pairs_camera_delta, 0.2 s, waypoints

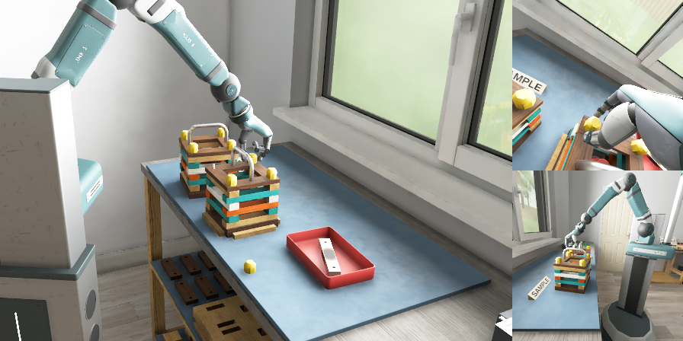R -9 -40 1506, -17 86 48, 95 2 31, 18, tips 14 23 125, 15 69 126, 7 44 74. Base. Camera 714, 3 -92 -38

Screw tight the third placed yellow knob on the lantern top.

position x=+0 y=+0 z=+1 rotation rx=-12.4 ry=-21.5 rz=-15.8 grip=-5 thumb thumb_x=+1 thumb_y=+8 thumb_z=+0 index index_x=+0 index_y=-6 index_z=+0 middle middle_x=+0 middle_y=+0 middle_z=+0 | base forward=+0 left=+0 turn_left=+0.0
